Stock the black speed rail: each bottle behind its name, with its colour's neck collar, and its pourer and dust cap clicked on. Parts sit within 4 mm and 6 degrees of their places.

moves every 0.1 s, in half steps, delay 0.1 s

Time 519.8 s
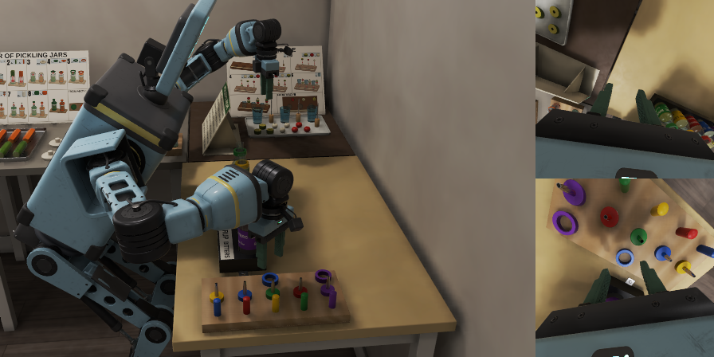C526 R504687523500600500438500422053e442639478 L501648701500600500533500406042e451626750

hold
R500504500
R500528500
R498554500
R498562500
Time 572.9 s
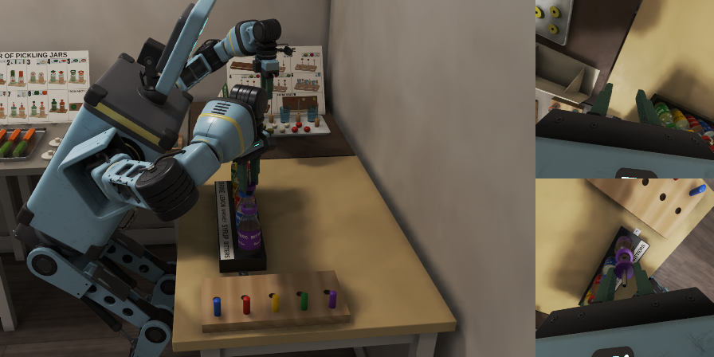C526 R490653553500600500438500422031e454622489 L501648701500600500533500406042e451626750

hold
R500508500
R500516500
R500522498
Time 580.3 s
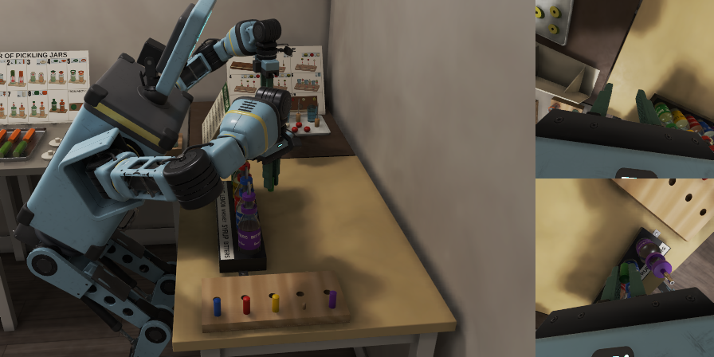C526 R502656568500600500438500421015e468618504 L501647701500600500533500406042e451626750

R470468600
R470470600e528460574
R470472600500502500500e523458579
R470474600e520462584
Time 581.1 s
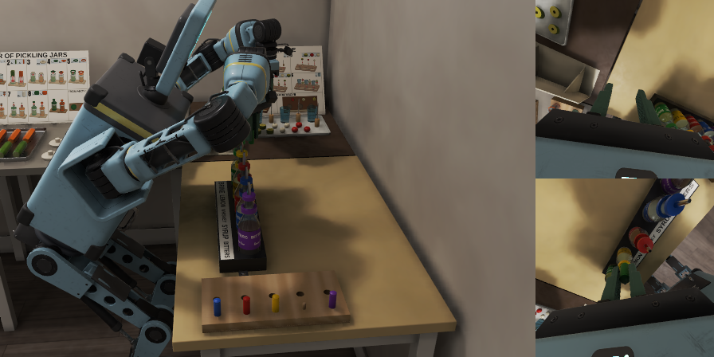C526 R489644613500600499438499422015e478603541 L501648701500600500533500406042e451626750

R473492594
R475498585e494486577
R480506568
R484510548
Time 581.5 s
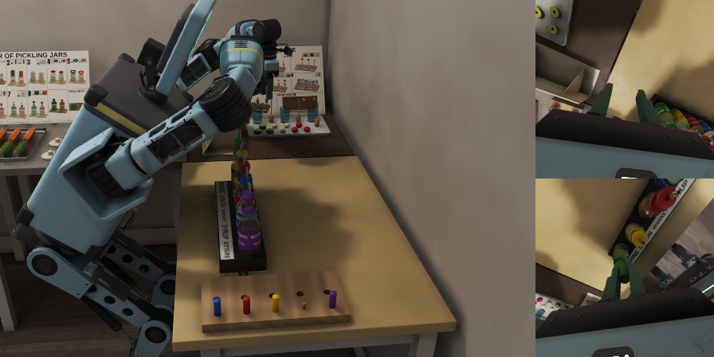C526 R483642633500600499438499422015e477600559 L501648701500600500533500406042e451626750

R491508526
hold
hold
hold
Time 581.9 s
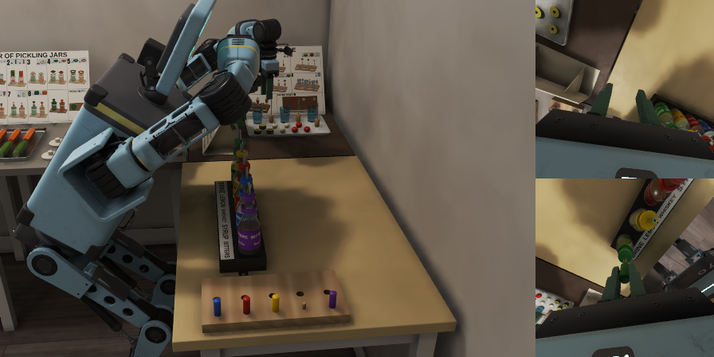C526 R481644638500600500438500422015e477601562 L501648701500600500533500406042e451626750

R500506498
R500514498
R500520498
R500522500
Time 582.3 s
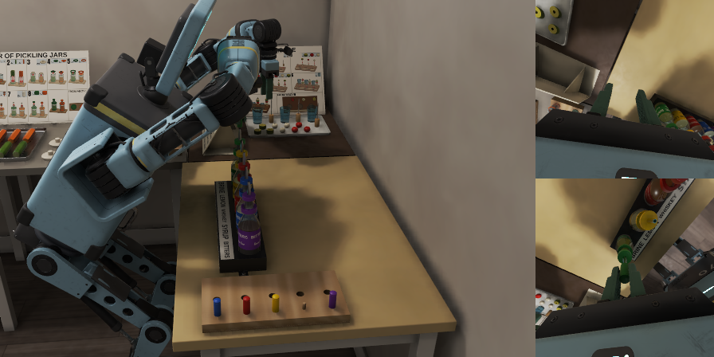C526 R481646637500600500438500422015e478602561 L501648701500600500533500406042e451626750

R500526500
R500532500
R500532500
R500528500
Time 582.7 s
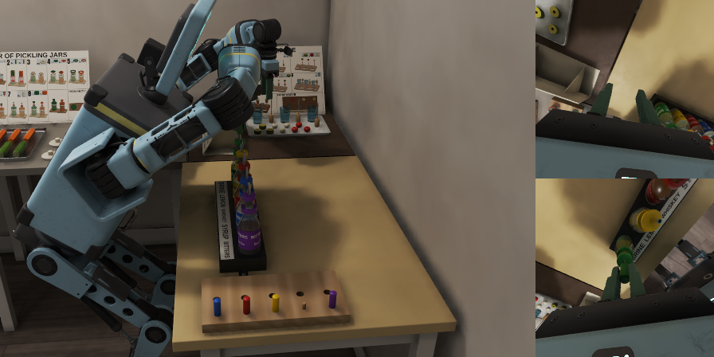C526 R481652637500600500438500422015e480605561 L501648701500600500533500406042e451626750

R500524500
R500522500
R500520500
R500520500
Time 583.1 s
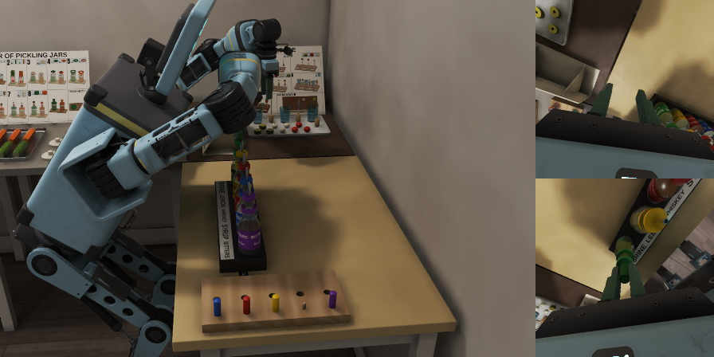C526 R481655637500600500438500422015e480606560 L500647701500600500533500406042e451626750

R500512500
R500502500
R500500500
hold
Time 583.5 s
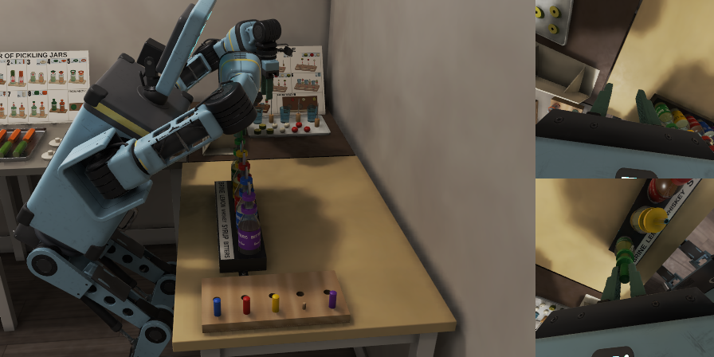C526 R481655637500600500438500422015e481606561 L501648701500600500533500406042e451626750

hold
R500500498500500500514
hold
hold
hold
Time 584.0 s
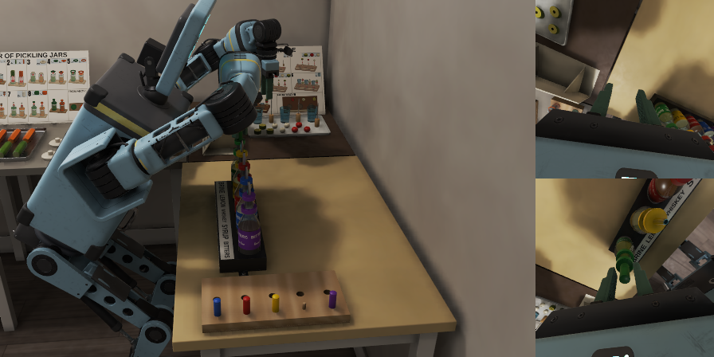C526 R481655637500600500438500422029e481606560 L501648701500600500533500406042e451626750

R500484500e492486502
R500456500
R503436485
R508432461
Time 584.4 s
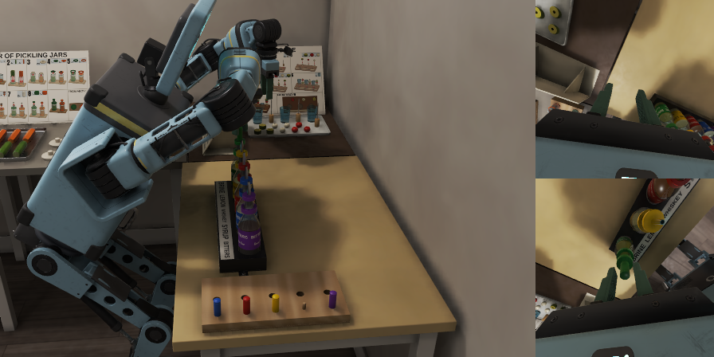C526 R481649637500600500438500422029e478602560 L501648701500600500533500406042e451626750

R513440434
R517454415
R518468402e490496412
R519482396e487502407
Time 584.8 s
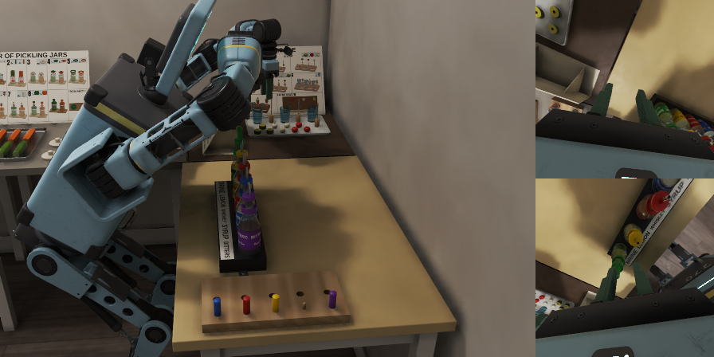C526 R484637621500600500438500422029e476600544 L501648701500600500533500406042e451626750

R519492394e486512405
R520500392e485522407
R520508393e481528408
R520514393e478532413
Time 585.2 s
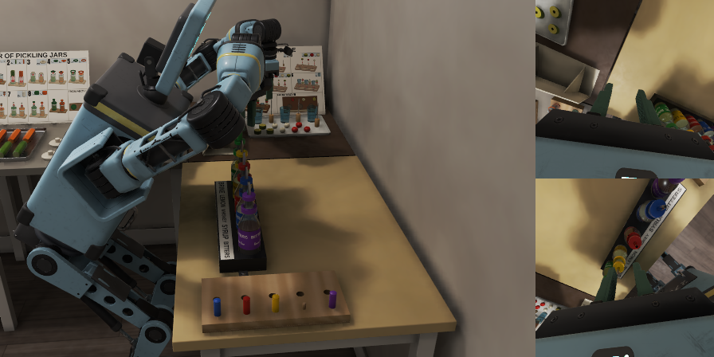C526 R489636598500600500438501422029e473604523 L501648701500600500533500406042e451626750

R519516394e472534416
R519522394e469538419
R519526396e465540423
R519528398e460538429
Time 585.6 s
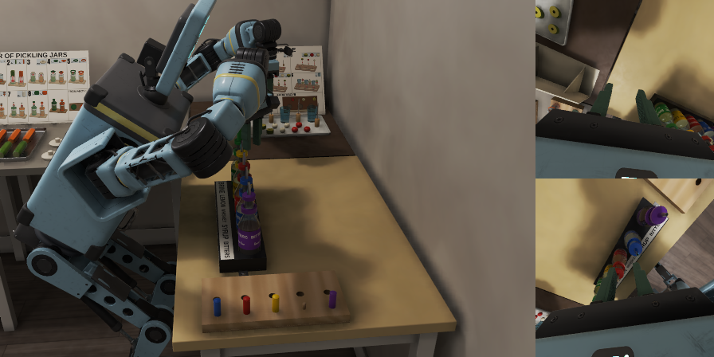C526 R493640574500600500438500422029e466612504 L501647701500600500533500406042e450626750

R519534398
R520538400
R518544402
R517550405
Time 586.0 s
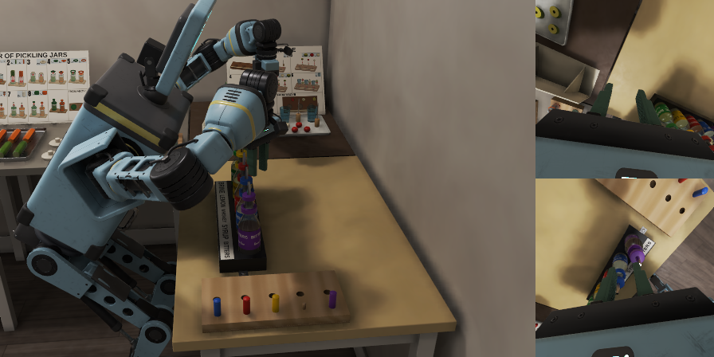C526 R497648552500600500438500422029e456623491 L501648701500600500533500406042e451626750

R517554406e452538455
R518558410
R516560413
R516564413
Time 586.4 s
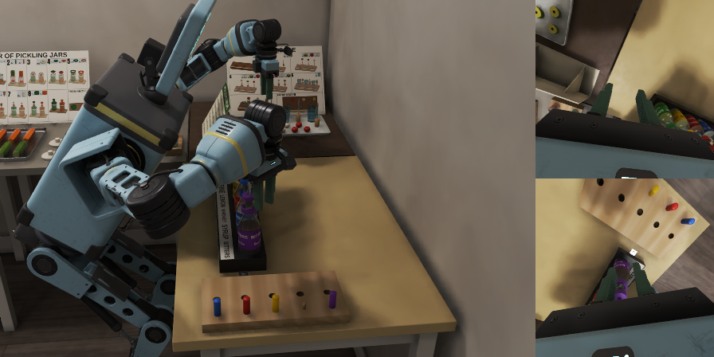C526 R501660532500600500438500422029e446632481 L501648701500600500533500406042e451626750

R517566415
R515568415
R513566417
R514564421
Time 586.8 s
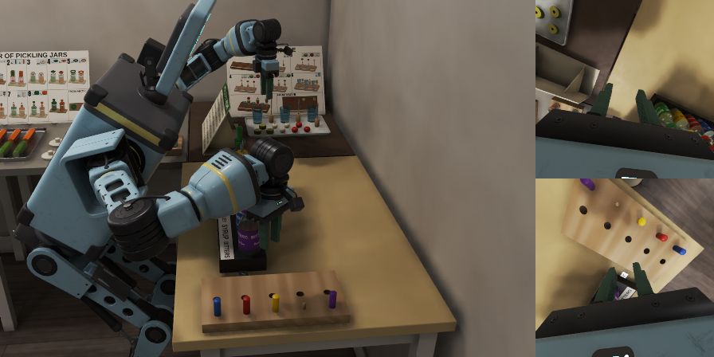C526 R504675512500600500438500422029e438639477 L501648701500600500533500406042e451626750

R514558430
R512550442e482510492
R508534460e487504495
R503514483e493502497
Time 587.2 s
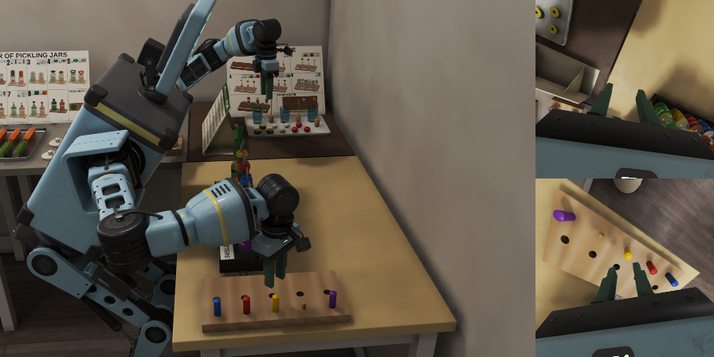C526 R507687498500600500438500422029e434642475 L501647701500600500533500406042e450626750

Re498500498
hold
hold
R500522500
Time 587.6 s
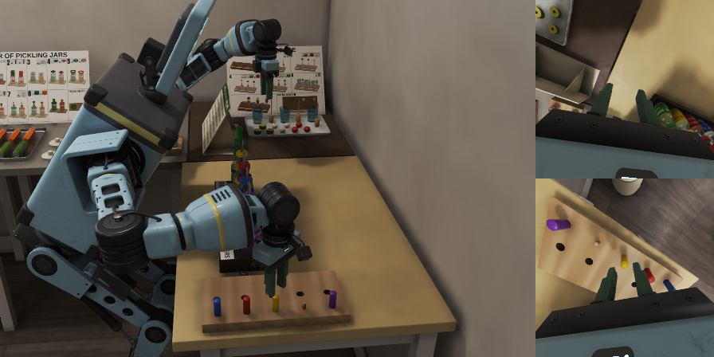C526 R507688497500600500438500422029e434642475 L501648701500600500533500406042e450626750

R500544500
R500548500
R500540502
R500526502
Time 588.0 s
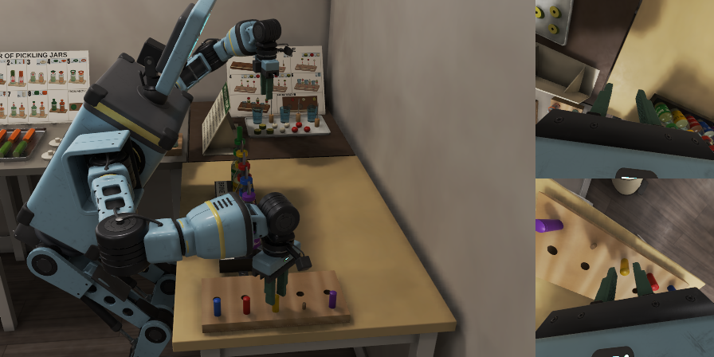C526 R507696497500600500438500422029e434644475 L501648701500600500533500406042e450626750

R500514500
hold
hold
R500500500500500500471
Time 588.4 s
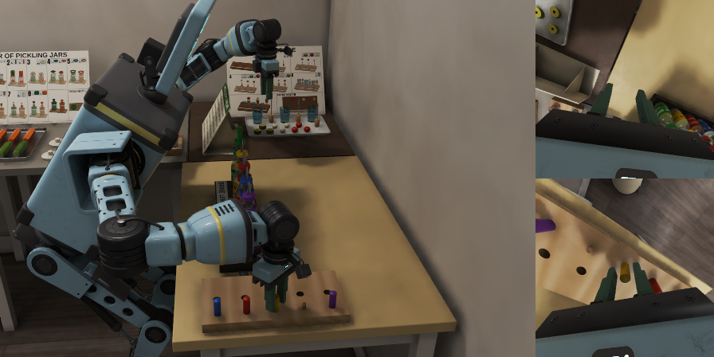C526 R507699497500600500438500422029e434645475 L501648701500600500533500406042e450626750

hold
hold
hold
R500496500
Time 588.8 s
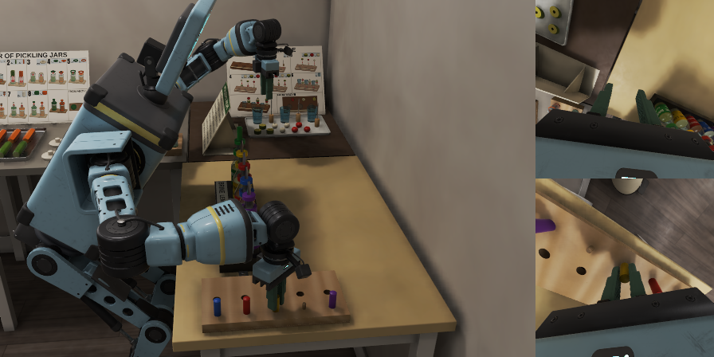C526 R507699497500600500438500422015e434645475 L501648701500600500533500406042e450626750

R500474502
R499448506
R495428526
R489418547
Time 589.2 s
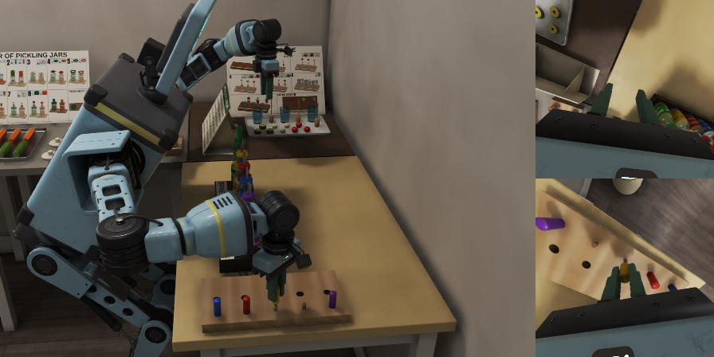C526 R507689500500600500438500422015e434643475 L501648701500600500533500406042e451626750

R488416562e518472508 Le500500500
R486418570e523466512
R485420575
R484426579
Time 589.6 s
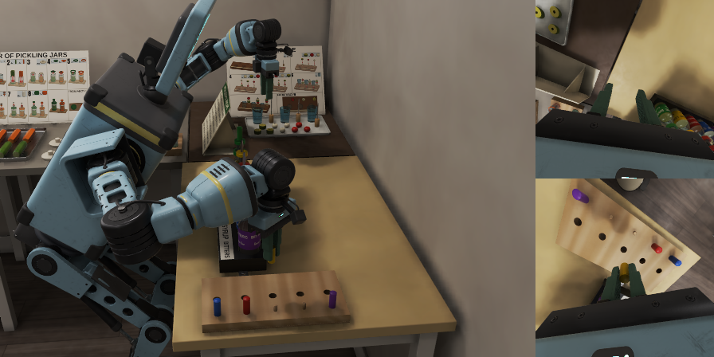C526 R504670515500600500438500422015e439636478 L501648701500600500533500406042e450626750

R484430581
R485432583
R483434585
R482438588e542456536
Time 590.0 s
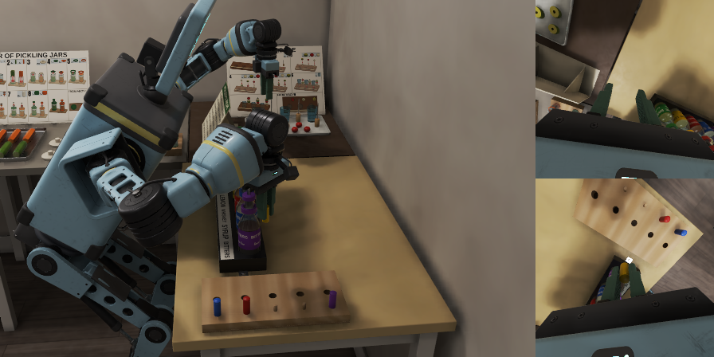C526 R500655533500600500438500422015e449629483 L501648701500600500533500406042e451626750

R482444592e541452540
R481450596
R480458600
R481468602
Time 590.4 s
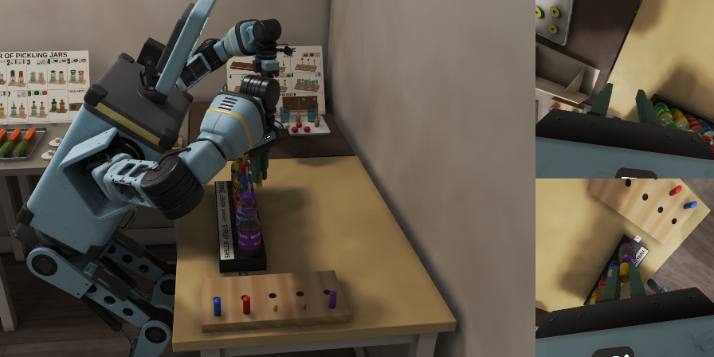C526 R496644554500600499438500422015e459619494 L501648701500600500533500406042e451626750

R479478605e541458561
R479486605e538458566
R480490607e539466569
R480496607e538470576
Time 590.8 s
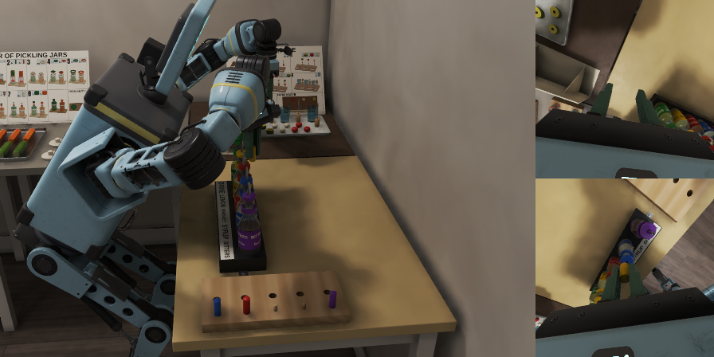C526 R491640577500600499438500422015e468610509 L501648701500600500533500406042e451626750

R480498607e535472580
R478500607e530472584
R478504609e527474588
R479510605e523480589
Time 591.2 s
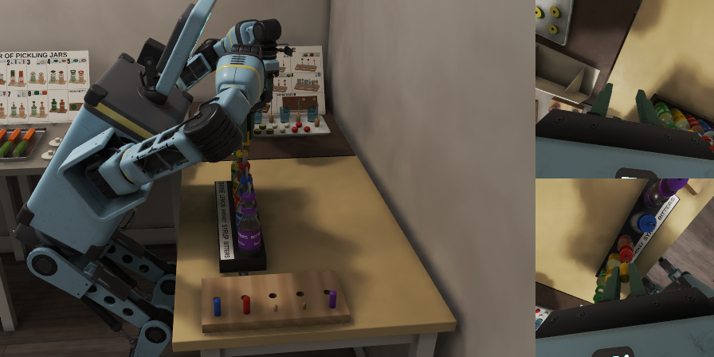C526 R486641601500600499438500422015e475604527 L501647701500600500533500406042e451626750

R482514588
R487516566
R493510536
hold
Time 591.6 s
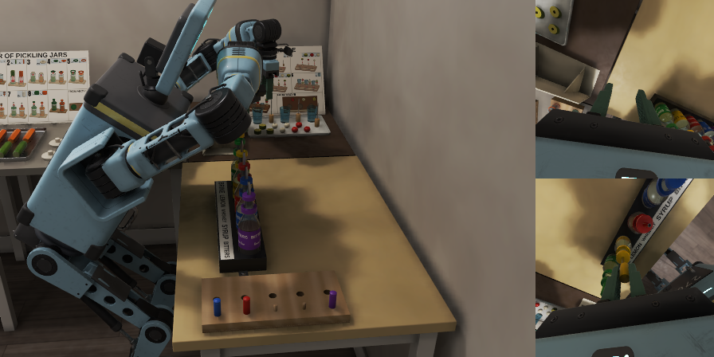C526 R483643616500600500438500422015e478603540 L501648701500600500533500406042e451626750

hold
hold
R500506500
R502514500
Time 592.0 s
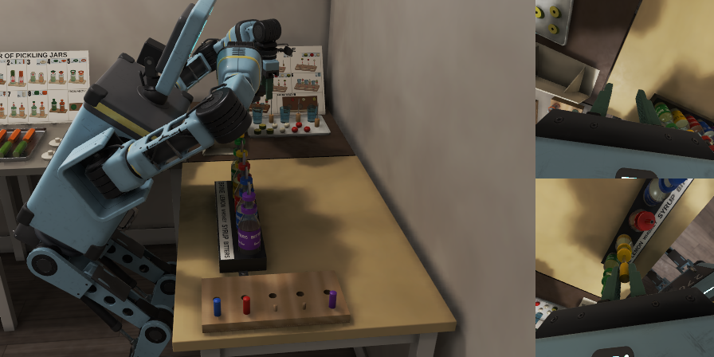C526 R483644616500600500438500422015e478603540 L501648701500600500533500406042e451626750

R502520500
R500522500
R500526500
R500530500
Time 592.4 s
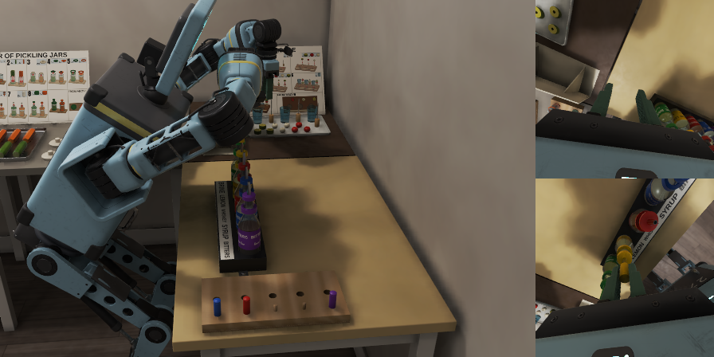C526 R484649616500600500438500422015e479605540 L501648701500600500533500406042e451626750

R500532500
R500530498
R500526500e502504498
R500520500
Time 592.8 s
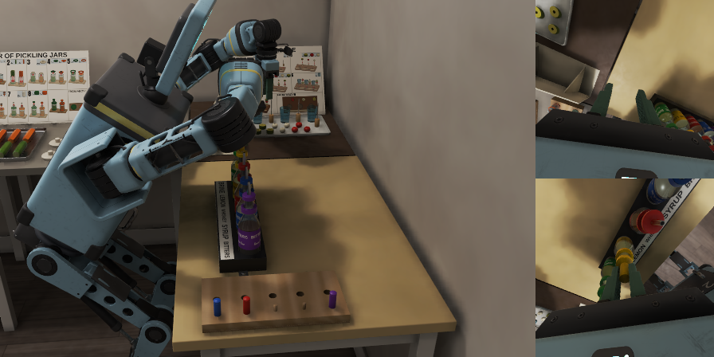C526 R484655616500600500438500422015e480608539 L501648701500600500533500406042e451626750

R500518500
hold
R500510500
R498500500
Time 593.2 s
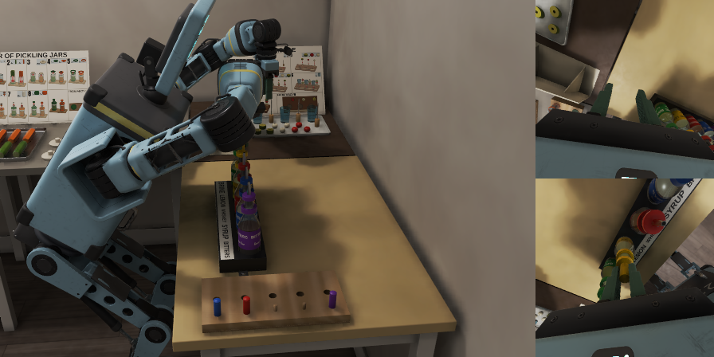C526 R484655616500600500438500422015e480607539 L500648701500600500533500406042e451626750

R498498500
hold
hold
R500498500500500500514
hold
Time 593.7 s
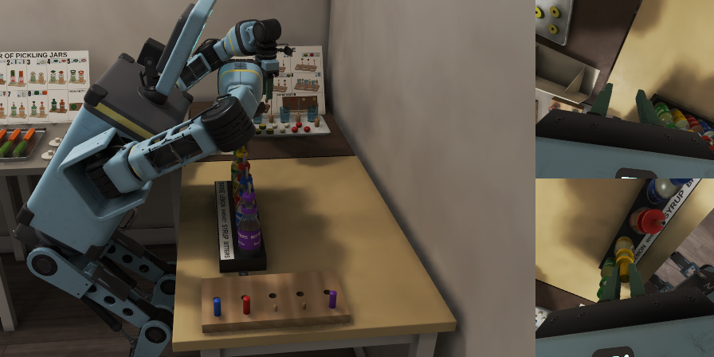C526 R484655616500600500438500422020e480607539 L501648701500600500533500406042e451626750

hold
hold
R500484500
R500456500
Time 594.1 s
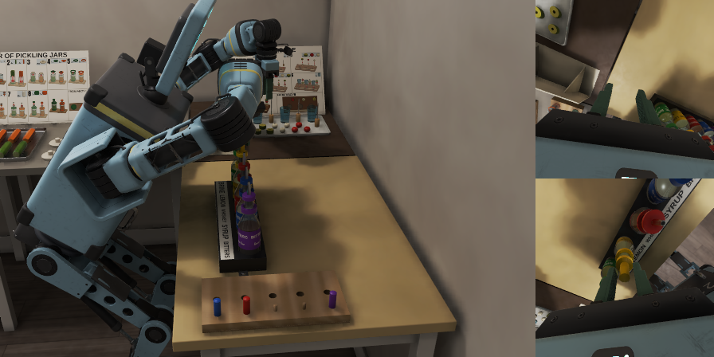C526 R484653616500600500438500422029e480607539 L501648701500600500533500406042e451626750

R502434489
R502428471
R503436448e478480462
R506452429e476488444
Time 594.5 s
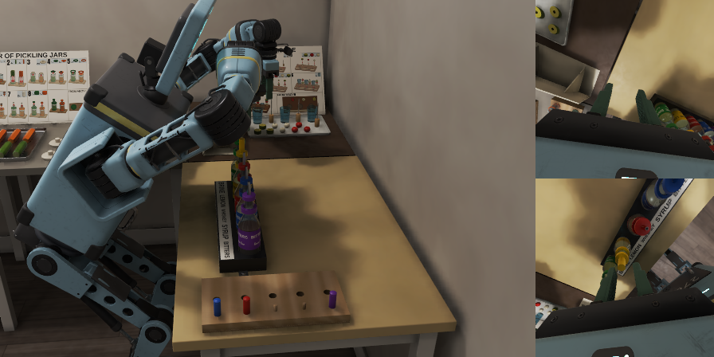C526 R484639610500600500438500422029e476602535 L501648701500600500533500406042e451626750

R507468415e475500430
R508482404e473510422
R507494396
R506504392
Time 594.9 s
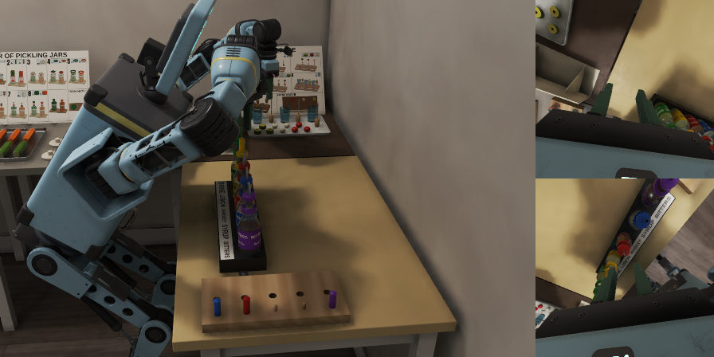C526 R485634589500600500438501422029e470604518 L501648701500600500533500406042e450626750

R508512392
R508520394e458538419
R509528396e453540422
R507532396e452546426
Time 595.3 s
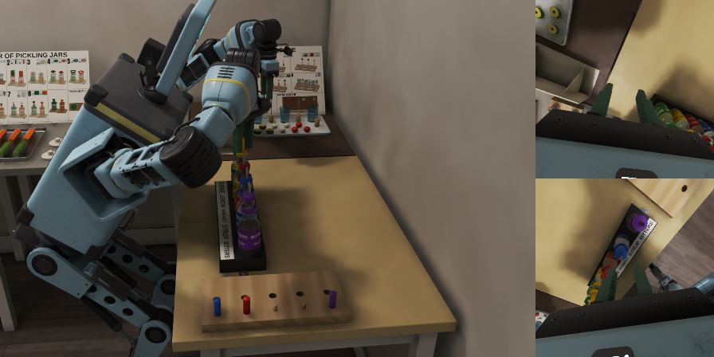C526 R487638566500600500438501422029e461613499 L501648701500600500533500406042e451626750

R507538398e451548435
R506544401e446550438
R506550403e443550444
R506554405
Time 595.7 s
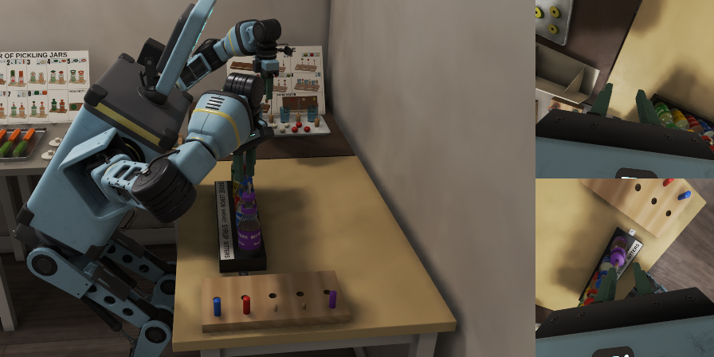C526 R488648543500600500438500422029e449624485 L501648701500600500533500406042e451626750

R505558409
R506562411
R507566415
R505568417
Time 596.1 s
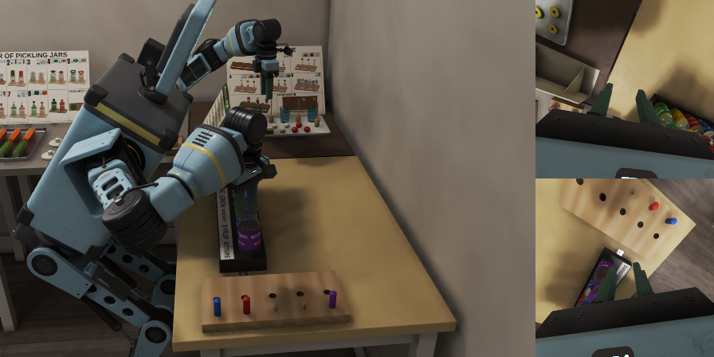C526 R490662524500600500438500422029e436635476 L501648701500600500533500406042e451626750

R505570417
R505570419
R505568425
R504564432
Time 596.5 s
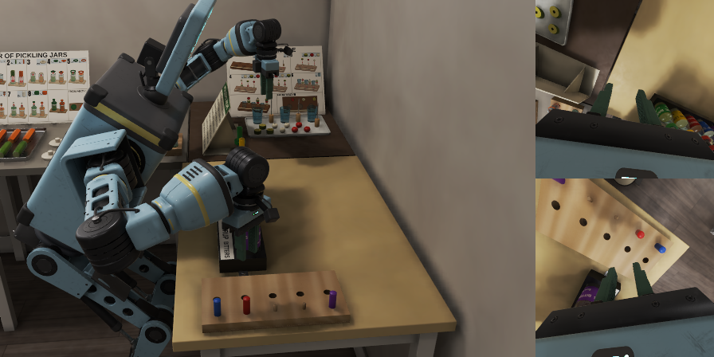C526 R491677506500600500438500422029e425642473 L501648701500600500533500406042e451626750

R504554442
R503544454
R502528471
R501512487
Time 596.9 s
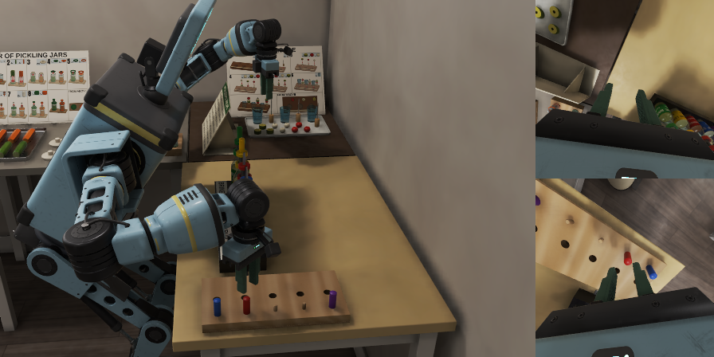C526 R492687496500600500438500422029e420645472 L501648701500600500533500406042e451626750

hold
hold
R500500500500498500500
hold
R498512500
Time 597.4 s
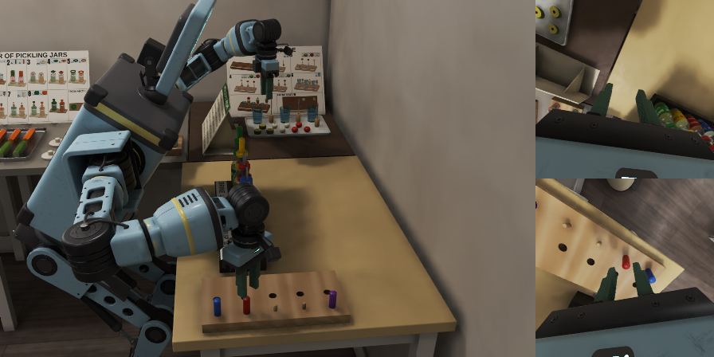C526 R492687495500600500438500421029e420645472 L501648701500600500533500406042e451626750

R494534501
R492548502
R496548501
R498536500
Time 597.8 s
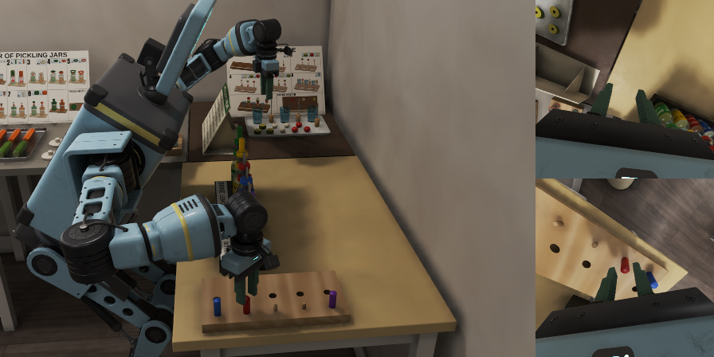C526 R491695496500600500438500421029e418646471 L501648701500600500533500406042e451626750

R500520500
R500508500
hold
hold
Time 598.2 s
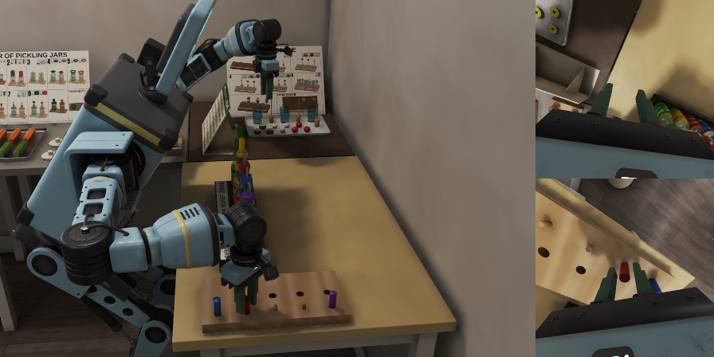C526 R491699496500600500438500421029e418646471 L501648701500600500533500406042e451626750

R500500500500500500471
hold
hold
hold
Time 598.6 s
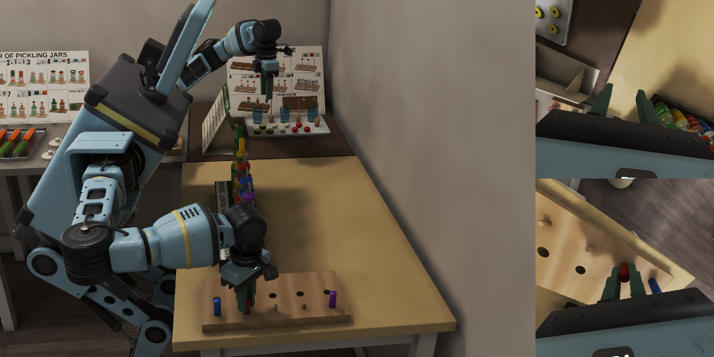C526 R491699496500600500438500421015e418646471 L501648701500600500533500406042e451626750

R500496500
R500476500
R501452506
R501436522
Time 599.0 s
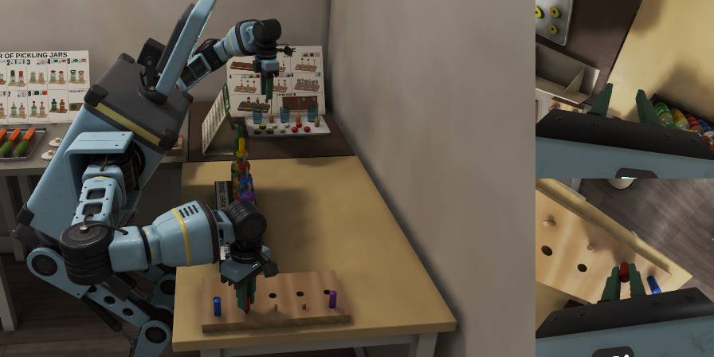C526 R491694496500600500438500421015e418646471 L501648701500600500533500406042e451626750

R498426541
R497420556e532478506 Le498500500
R498418566
R498416570
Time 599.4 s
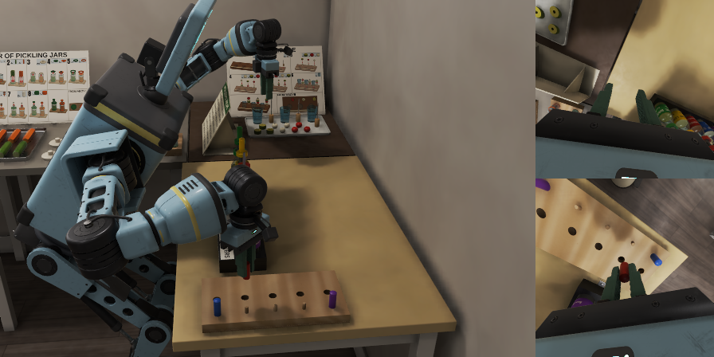C526 R490676508501600500438500421015e424641473 L501647701500600500533500406042e450626750

R497422574
R496424577
R496426580
R495430585e560454530
